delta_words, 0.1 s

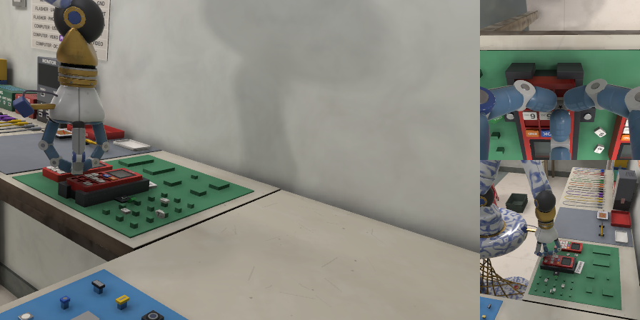R -257 224 656, 1 100 -1, -43 1 90, 9, tips 0 -12 133, 11 6 133, -11 7 133. Base. Camera 1122, 3 24 97, 99 -13 0

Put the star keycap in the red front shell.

R left 2 down 2 away 2 tipaway 0 close 9t500507496i490494493m509495494 B500500500
